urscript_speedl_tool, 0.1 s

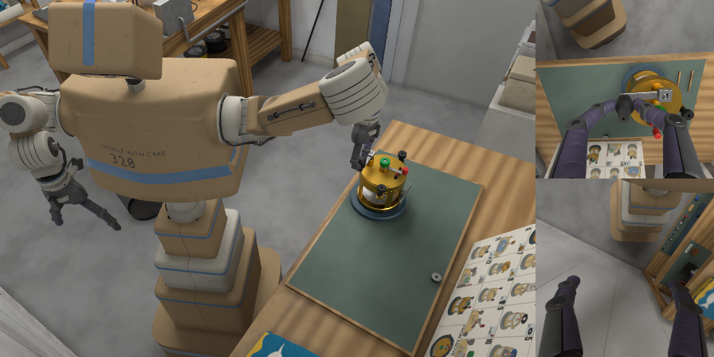R -484 714 543, 0 100 0, 99 0 -16, 126, tips 0 -74 146, 0 74 147. L 189 770 751, 0 100 0, 57 0 82, 21, tips 0 19 146, 0 -19 146. Base. Camera 999, -6 74 67, 100 8 0

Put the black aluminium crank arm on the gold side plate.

speedl(in_tool([0.000, 0.000, 0.000, 0.00, 0.00, 0.00]), a=5) # right
rq_move(0) # right
set_thumb([0.000, 0.000, 0.000]) # right
set_index([0.000, 0.000, 0.000]) # right
speedl(in_tool([0.001, -0.005, 0.024, 0.00, 0.00, 0.00]), a=5) # left
rq_move(244) # left
set_thumb([0.000, 0.000, 0.000]) # left
set_index([0.000, 0.000, 0.000]) # left
set_base([0.000, 0.000, 0.00])
